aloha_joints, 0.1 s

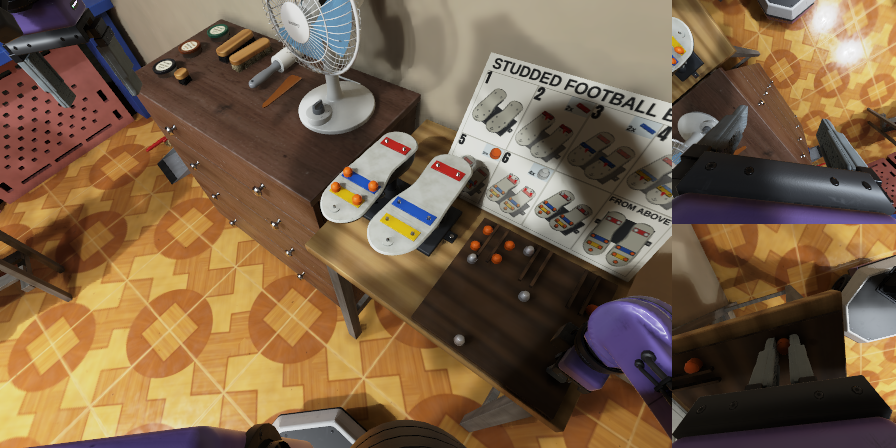R joints 106 132 46 114 -92 -78 -25, 201 -547 24, 1 0 -100, -62 78 0, 18. L joints 140 -3 23 61 17 -97 51, 588 100 417, 0 0 -100, 0 100 0, 94. Torso joints 810. Base. Camera 111 -238 681, 56 5 -83, -10 -99 -13
[2.451, -0.057, 0.396, 1.072, 0.303, -1.688, 0.892, 1.00, 1.846, 2.301, 0.805, 1.993, -1.610, -1.359, -0.432, 0.19, 0.810, 0.000, 0.000, 0.000]

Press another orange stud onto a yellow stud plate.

[2.452, -0.056, 0.396, 1.074, 0.302, -1.686, 0.891, 1.00, 1.792, 2.322, 0.920, 2.071, -1.536, -1.448, -0.388, 0.00, 0.811, 0.000, 0.000, 0.000]
